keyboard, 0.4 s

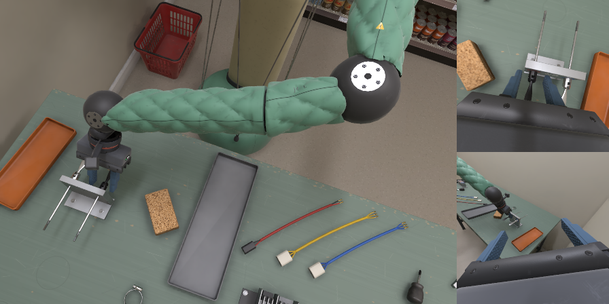R -504 486 612, 27 23 -94, -85 -40 -34, 110. L -227 761 247, -17 87 -47, -95 -1 32, 44. Camera 847, 10 91 41, 99 -11 0

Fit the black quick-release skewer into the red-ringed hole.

L> d10 r51 w32
